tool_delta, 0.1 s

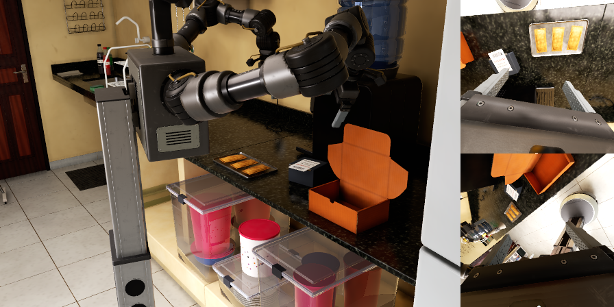R 272 322 1286, -17 81 57, 5 58 -81, 110. L 141 410 1899, 0 100 0, -29 0 96, 110. Camera 749, -1 33 94, 100 3 0

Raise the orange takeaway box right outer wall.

R503497502500500500500 L497503503500500500500
